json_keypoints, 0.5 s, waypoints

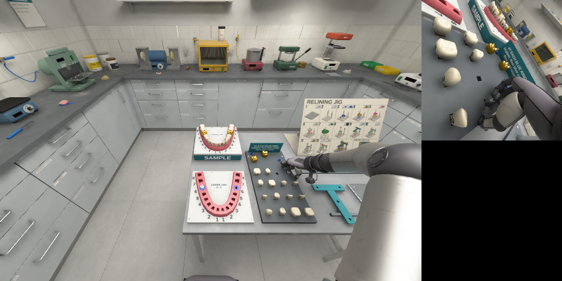R 532 -362 1, 0 0 -100, 86 51 0, 17, tips 14 19 90, 14 60 92, 6 37 62, -9 34 55. Base. Camera 135 -1 567, 74 1 -67, 2 -100 0
{"arm": {"points": [533.0, -361.6, 121.4, 516.7, -371.0, 1.5, 548.2, -352.1, 1.3], "thumb": [13.6, 19.2, 90.4], "index": [14.2, 59.9, 91.5], "middle": [5.6, 37.0, 62.2], "ring": [-8.5, 33.6, 55.3]}, "base": [0.0, 0.0, 0.000]}

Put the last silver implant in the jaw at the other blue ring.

{"arm": {"points": [533.3, -361.6, 121.4, 521.1, -368.5, 1.4, 544.4, -354.5, 1.3], "thumb": [14.6, 24.1, 90.4], "index": [15.4, 50.5, 91.6], "middle": [5.6, 37.0, 62.3], "ring": [-8.6, 34.3, 54.8]}, "base": [0.3, 0.6, 0.000]}
